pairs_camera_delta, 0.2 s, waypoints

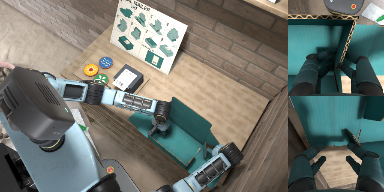R 339 269 1144, 5 24 97, -74 -64 20, 52, tips 19 -34 131, 19 34 131, -19 34 131, -19 -34 131. L 82 166 1242, 2 47 88, -76 -57 32, 0, tips 18 10 128, 19 -3 127, -19 -6 128, -19 6 128. Base. Camera 1989, -1 -47 -88

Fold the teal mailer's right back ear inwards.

R: position x=-34 y=+10 z=-1 rotation rx=-1.0 ry=+0.7 rz=-0.6 grip=+5 thumb thumb_x=+0 thumb_y=-1 thumb_z=+0 index index_x=+0 index_y=+4 index_z=+0 middle middle_x=+0 middle_y=+2 middle_z=+0 ring ring_x=+0 ring_y=-2 ring_z=+0 | L: position x=+0 y=+3 z=+10 rotation rx=-0.2 ry=-0.2 rz=-0.3 thumb thumb_x=+0 thumb_y=-19 thumb_z=-10 index index_x=+0 index_y=+27 index_z=-19 middle middle_x=+0 middle_y=+30 middle_z=-20 ring ring_x=+0 ring_y=-30 ring_z=-20 | base forward=+0 left=+0 turn_left=+0.0
